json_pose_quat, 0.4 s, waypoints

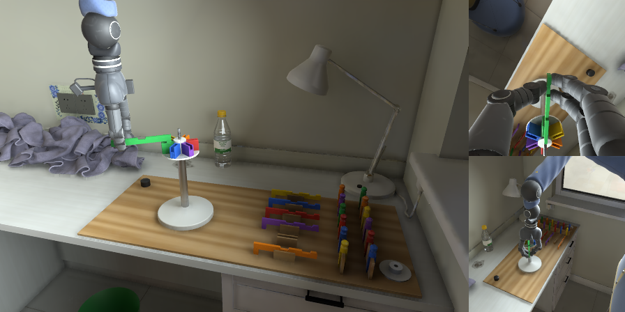R 611 -142 254, 6 3 -100, 88 48 6, 0, tips 0 -9 175, 15 12 178, -15 13 178. Base. Camera -56 -614 558, 88 24 -41, 25 -97 -1
{"arm": {"position": [0.611, -0.142, 0.254], "rotation": [0.016, 0.509, 0.860, 0.028], "gripper": 0.000, "thumb": [0.000, -0.009, 0.175], "index": [0.015, 0.012, 0.178], "middle": [-0.015, 0.013, 0.178]}, "base": [0.000, 0.000, 0.000]}

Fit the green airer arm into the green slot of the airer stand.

{"arm": {"position": [0.611, -0.143, 0.240], "rotation": [0.009, 0.510, 0.859, 0.034], "thumb": [0.000, 0.016, 0.161], "index": [0.015, -0.012, 0.166], "middle": [-0.015, -0.010, 0.167]}}
